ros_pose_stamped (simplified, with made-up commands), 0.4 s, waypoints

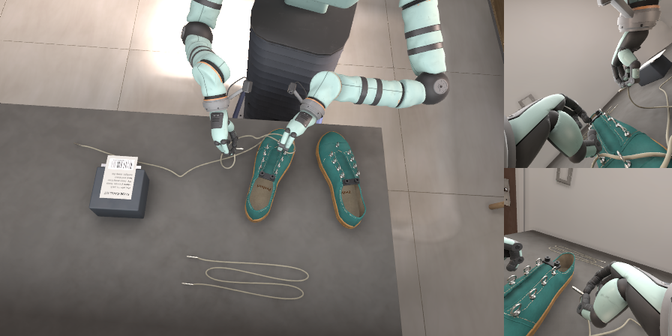R 597 -62 91, 11 48 -87, 99 -1 12, 0, tips 15 33 90, 16 44 92, 6 37 55. L 562 52 95, 59 -25 -77, -77 14 -63, 6, tips 15 -26 91, 15 -53 92, 6 -37 62. Base. Camera 1020 49 1014, -39 -5 -92, -28 96 6
right_pose: {position: {x: 0.5972, y: -0.0619, z: 0.0914}, orientation: {x: -0.675, y: -0.692, z: -0.218, w: 0.135}}
right_gripper: {position: 0.0000}
right_thumb: {thumb_x: 0.0147, thumb_y: 0.0325, thumb_z: 0.0904}
right_index: {index_x: 0.0163, index_y: 0.0439, index_z: 0.0920}
right_middle: {middle_x: 0.0056, middle_y: 0.0370, middle_z: 0.0547}
left_pose: {position: {x: 0.5620, y: 0.0519, z: 0.0945}, orientation: {x: -0.584, y: 0.738, z: -0.296, w: 0.163}}
left_gripper: {position: 0.0065}
left_thumb: {thumb_x: 0.0145, thumb_y: -0.0259, thumb_z: 0.0908}
left_index: {index_x: 0.0149, index_y: -0.0532, index_z: 0.0922}
left_middle: {middle_x: 0.0057, middle_y: -0.0367, middle_z: 0.0617}
base: {forward: 0.0000, left: 0.0000, turn_left: 0.000}

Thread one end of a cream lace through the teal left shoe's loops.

right_pose: {position: {x: 0.5751, y: -0.0142, z: 0.0674}, orientation: {x: -0.680, y: -0.677, z: -0.248, w: 0.138}}
right_thumb: {thumb_x: 0.0153, thumb_y: 0.0366, thumb_z: 0.0881}
right_index: {index_x: 0.0171, index_y: 0.0399, index_z: 0.0893}
right_middle: {middle_x: 0.0055, middle_y: 0.0370, middle_z: 0.0553}
left_pose: {position: {x: 0.5632, y: 0.0335, z: 0.0905}, orientation: {x: -0.586, y: 0.731, z: -0.298, w: 0.185}}
left_gripper: {position: 0.0074}
left_thumb: {thumb_x: 0.0146, thumb_y: -0.0260, thumb_z: 0.0908}
left_index: {index_x: 0.0149, index_y: -0.0532, index_z: 0.0921}
left_middle: {middle_x: 0.0057, middle_y: -0.0366, middle_z: 0.0615}
base: {forward: 0.0000, left: 0.0006, turn_left: -0.001}
